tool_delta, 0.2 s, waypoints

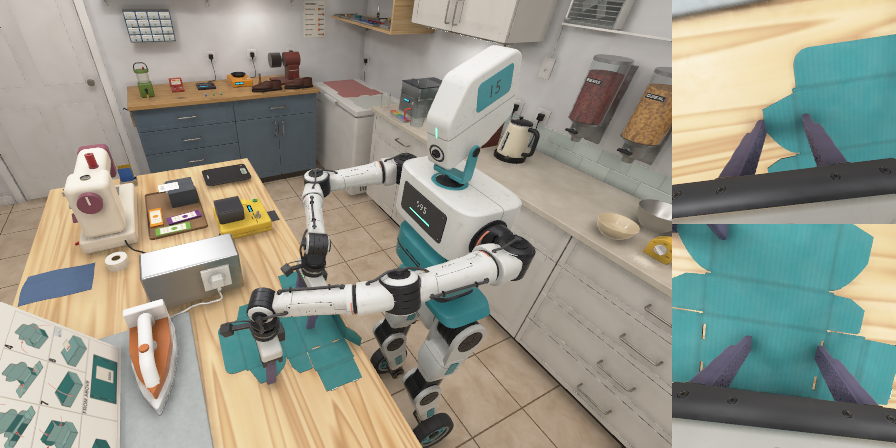R -66 858 703, -15 99 -6, -41 0 91, 100. L -148 859 512, -4 100 3, -41 -4 91, 57. Base. Camera 874, 2 59 80, 100 -4 0

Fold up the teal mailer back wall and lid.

R497500513500500500501 L500509492496500500499 B500500500
